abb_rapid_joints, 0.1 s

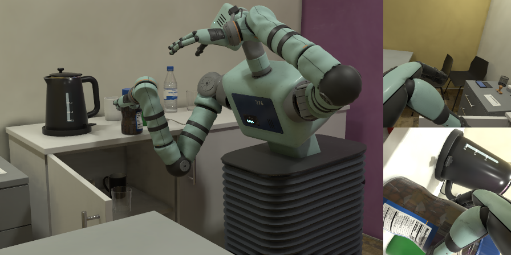R joints 58 5 20 135 -38 -132 -8, 404 -435 825, -64 -64 -43, 71 -71 1, 81, tips 13 -13 102, 17 83 105, 4 84 105. L joints 111 79 -29 132 -130 86 -89, 515 72 1050, 24 -81 -54, -97 -19 -15, 81, tips 13 10 103, 18 -89 104, 3 -89 105. Torso joints 31. Camera 1259 1123 1097, -58 -79 -19, -81 59 0
T_ROB_R: MoveAbsJ [57.8,5.4,20.3,135.4,-38.3,-132.1,-8.1], vmax, fine, tool0;
T_ROB_R: g_MoveTo 80.6;
T_ROB_R: Set_thumb [12.6,-13.1,102.3];
T_ROB_R: Set_index [17.3,82.9,105.3];
T_ROB_R: Set_middle [3.6,84.0,105.1];
T_ROB_L: MoveAbsJ [111.1,78.6,-29.4,132.2,-130.4,85.5,-88.5], vmax, fine, tool0;
T_ROB_L: g_MoveTo 80.6;
T_ROB_L: Set_thumb [12.7,10.3,103.3];
T_ROB_L: Set_index [17.8,-89.0,104.3];
T_ROB_L: Set_middle [3.4,-89.4,105.3];
Set_torso [30.7];

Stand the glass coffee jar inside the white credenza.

T_ROB_R: Set_thumb [12.7,-11.8,102.4];
T_ROB_R: Set_index [17.3,87.2,104.4];
T_ROB_R: Set_middle [3.6,79.0,105.1];
